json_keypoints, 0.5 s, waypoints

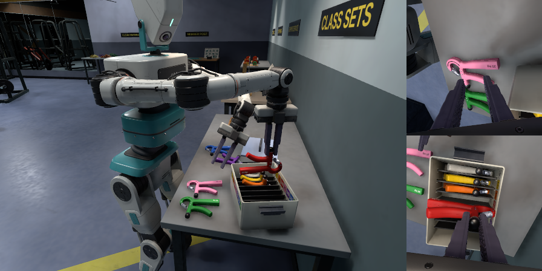R 542 -22 229, 0 0 -100, 90 43 0, 17. L 327 24 105, -30 -45 -84, 86 25 -44, 34. Base. Camera 616 -768 606, -38 83 -40, 91 41 -1
{"right": {"points": [541.1, -21.6, 349.2, 524.7, -29.6, 229.1, 558.3, -13.5, 229.3]}, "left": {"points": [362.5, 77.3, 206.4, 349.9, 30.2, 93.5, 303.2, 17.0, 117.2]}, "base": [0.0, 0.0, 0.000]}

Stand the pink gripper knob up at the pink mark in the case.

{"right": {"points": [541.2, -21.6, 349.6, 531.9, -26.3, 229.6, 550.8, -16.9, 229.6]}, "left": {"points": [348.6, 35.9, 208.2, 339.3, -7.1, 93.4, 295.6, 24.4, 97.8]}, "base": [-0.3, 0.0, 0.000]}
